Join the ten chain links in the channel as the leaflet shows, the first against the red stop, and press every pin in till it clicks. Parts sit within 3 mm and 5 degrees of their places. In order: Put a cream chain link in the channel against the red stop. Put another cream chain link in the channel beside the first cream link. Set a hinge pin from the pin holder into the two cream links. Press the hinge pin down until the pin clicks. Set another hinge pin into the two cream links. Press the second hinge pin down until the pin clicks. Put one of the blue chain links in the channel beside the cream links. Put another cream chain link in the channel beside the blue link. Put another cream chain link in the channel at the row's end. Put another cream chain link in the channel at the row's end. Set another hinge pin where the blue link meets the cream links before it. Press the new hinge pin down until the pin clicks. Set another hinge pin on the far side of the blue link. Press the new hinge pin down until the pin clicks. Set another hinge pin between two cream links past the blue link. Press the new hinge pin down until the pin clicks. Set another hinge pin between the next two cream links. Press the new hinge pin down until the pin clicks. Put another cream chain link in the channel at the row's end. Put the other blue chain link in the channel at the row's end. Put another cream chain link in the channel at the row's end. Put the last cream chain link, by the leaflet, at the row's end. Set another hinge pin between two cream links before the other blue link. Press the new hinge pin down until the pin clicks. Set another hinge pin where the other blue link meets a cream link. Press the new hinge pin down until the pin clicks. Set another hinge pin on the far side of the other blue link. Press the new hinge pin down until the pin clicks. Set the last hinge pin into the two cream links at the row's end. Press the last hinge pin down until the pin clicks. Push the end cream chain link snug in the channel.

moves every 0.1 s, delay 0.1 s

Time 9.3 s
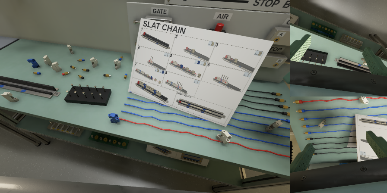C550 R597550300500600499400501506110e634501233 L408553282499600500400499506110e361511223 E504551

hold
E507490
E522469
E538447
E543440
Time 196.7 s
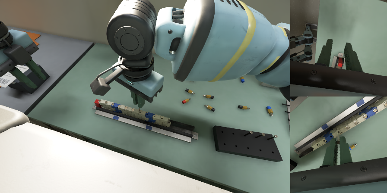C554 R497580299500600501420500560007e572533281 L420573313500600500531500595026e361538268 E517554

hold
hold
R500504501499500500500
R500508501
R500508502
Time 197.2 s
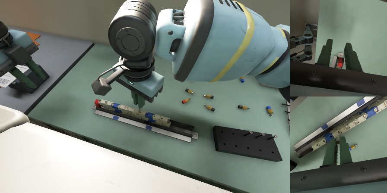C554 R497581299500600500420500560007e572534281 L420573313500600500531500595026e361538268 E517554

R501506502
R501505501
R500505500
hold
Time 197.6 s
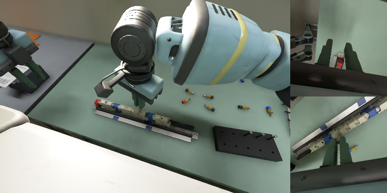C554 R498584299500600500420500560007e572536282 L420573313500600500530500595026e361538268 E517554

hold
hold
R500510500
R500518500
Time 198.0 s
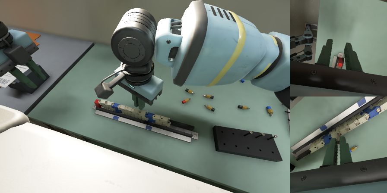C554 R497585299500600500420500560007e572536282 L420573313500600500530500595026e361538268 E517554

R500515500
R500508500500500500510
R500504500500500500509
hold
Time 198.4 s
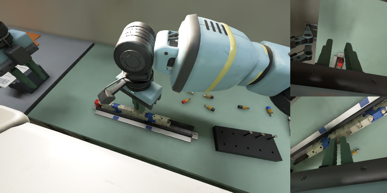C554 R497590299500600500420500560016e572539282 L420573313500600500530500595026e361538268 E517554

hold
R500499500
R500494500e499493500
R500489499
R500491499
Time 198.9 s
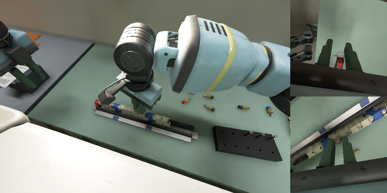C554 R497590299500600500420500560016e572538282 L420573313500600500530500595026e361538268 E517554

hold
hold
R500500500500500500484
hold
